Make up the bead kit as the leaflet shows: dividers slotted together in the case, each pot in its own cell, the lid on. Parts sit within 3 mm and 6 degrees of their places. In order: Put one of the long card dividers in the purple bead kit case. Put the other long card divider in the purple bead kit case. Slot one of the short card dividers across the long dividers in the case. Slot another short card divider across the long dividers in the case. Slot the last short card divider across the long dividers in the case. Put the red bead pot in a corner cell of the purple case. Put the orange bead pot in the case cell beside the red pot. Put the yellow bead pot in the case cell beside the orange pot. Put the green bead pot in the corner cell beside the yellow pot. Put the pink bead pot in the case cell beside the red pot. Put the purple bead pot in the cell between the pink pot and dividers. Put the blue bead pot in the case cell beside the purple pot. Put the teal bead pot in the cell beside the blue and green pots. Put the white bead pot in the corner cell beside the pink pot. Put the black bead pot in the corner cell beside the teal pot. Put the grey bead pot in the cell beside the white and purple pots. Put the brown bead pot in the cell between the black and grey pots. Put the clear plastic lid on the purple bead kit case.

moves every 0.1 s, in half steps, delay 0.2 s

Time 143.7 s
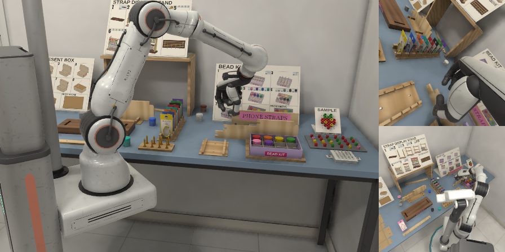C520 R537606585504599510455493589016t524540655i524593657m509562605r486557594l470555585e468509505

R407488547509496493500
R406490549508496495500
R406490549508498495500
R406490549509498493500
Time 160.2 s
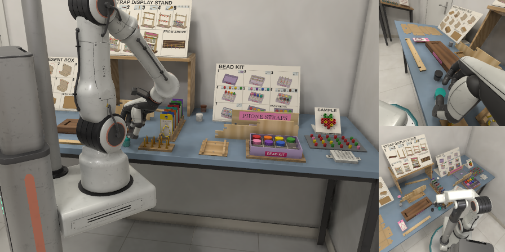C520 R438628567469594484444495583020t524537655i524596656m509562605r486557594l470555584e437502489

R501508498
R501504498
hold
hold
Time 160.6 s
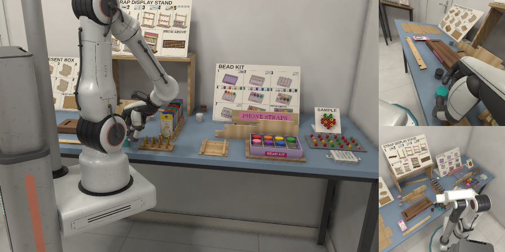C520 R438630567469594484444495583021t524537655i524596656m509562605r486557594l470555584e438502491

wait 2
Rt501505500i500497500
Rt500507500i500495500
Rt500505500
Rt500502500i501495500
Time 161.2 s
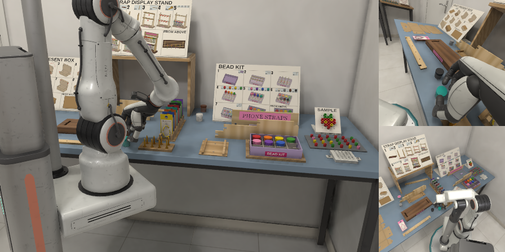C520 R438630567469594485444495583015t524541655i524593656m509562605r486557594l470555584e438502491

Rt500497499i500499499
Rt500500499i500497499m500500497r500500497l500501498
R501498498m500499495r500500496l501501496
R501486498t501503499i501496499r500500496
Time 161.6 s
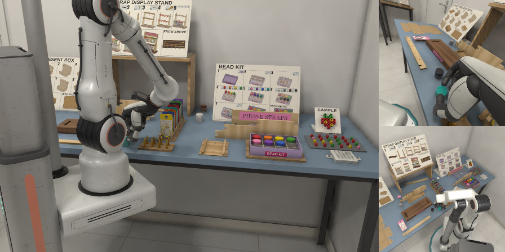C520 R438630567469594485444495583015t524541654i525591656m509562605r486557593l470555584e438502491

R501470498t501504499m500500495r500500496l501501496
R504452500500504500500t500503499m500500495r500500496l501501497
R513440501500508500500t500502500i500498500m500500496r500501496l500501497
R542440500500514500500m500501497
